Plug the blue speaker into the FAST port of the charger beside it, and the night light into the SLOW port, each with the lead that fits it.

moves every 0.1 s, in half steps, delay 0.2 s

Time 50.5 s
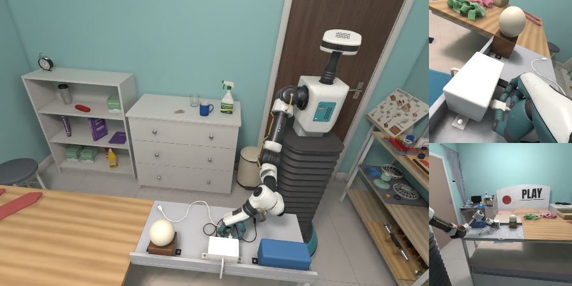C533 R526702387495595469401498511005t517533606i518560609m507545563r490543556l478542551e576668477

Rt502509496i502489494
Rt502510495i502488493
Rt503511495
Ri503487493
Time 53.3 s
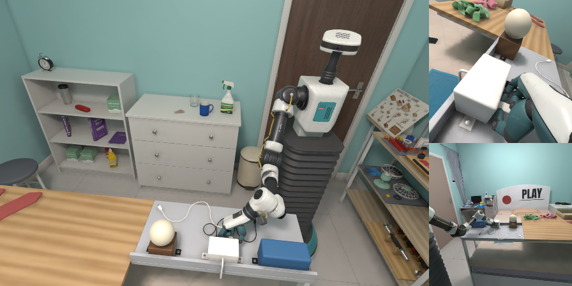C533 R526702384496595469400498507004t518533606i518560609m507545563r490543556l478542551e577666474

Rt503516491i503482488
hold
Rt502516491i504483489
Rt501508496i502491495
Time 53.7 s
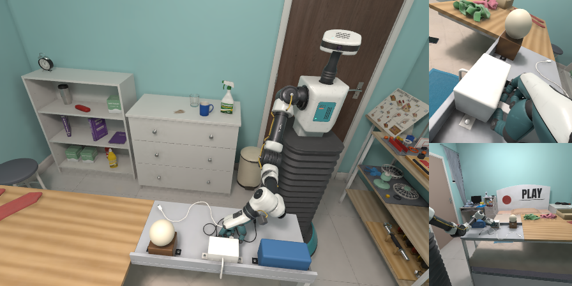C533 R526702384496595469400498507005t519533607i518560609m507545563r490543556l478542551e577666474

R500496500t500501500i500499500
R501496503500500504500t500498500i500502500
R502496501499500513500t500495501i499504500
R502498501501500522500t500495501i499504499
R501498503501500529500t500498500
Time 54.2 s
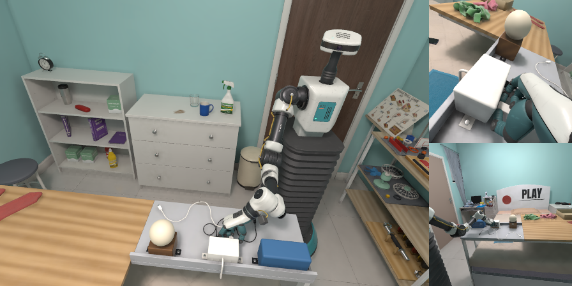C533 R526702384494595469400496507007t519531607i518562609m507545563r490543556l478542551e577666475

R503498511502500524500i500502499m500499504r500499502l500499501
R506498522t499501499m500498507r500498506l501498505
R506498529m500498507r500499505l500499504
R508500530499500497500m500500506r500499503l501498504
